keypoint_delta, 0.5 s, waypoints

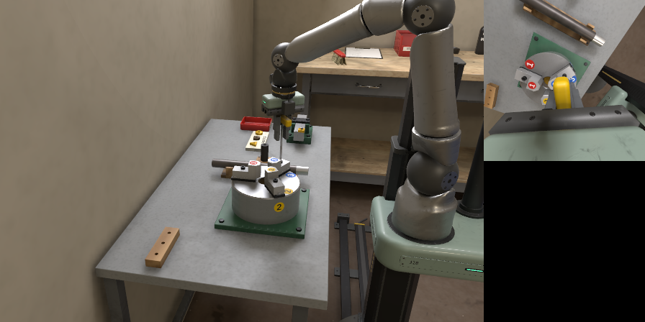R 113 456 1108, -1 100 2, 94 0 34, 17. Base. Camera 677, 0 44 90, 100 0 0

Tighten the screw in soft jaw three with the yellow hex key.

R498506499524500525489499479 B500500500
